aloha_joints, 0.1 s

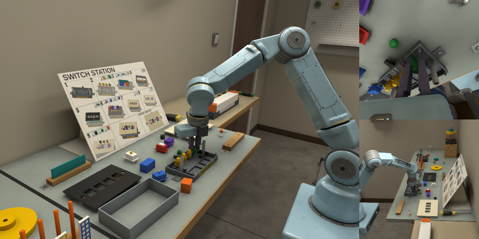R joints 16 34 52 106 -50 66 -117, 504 172 37, 0 0 -100, -51 -86 0, 13. Torso joints 405. Camera 125 903 437, 49 -80 -34, -84 -54 5
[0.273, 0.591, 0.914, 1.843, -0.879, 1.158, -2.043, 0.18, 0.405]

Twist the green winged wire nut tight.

[0.208, 0.548, 0.812, 1.852, -0.792, 1.106, -1.604, 0.15, 0.404]
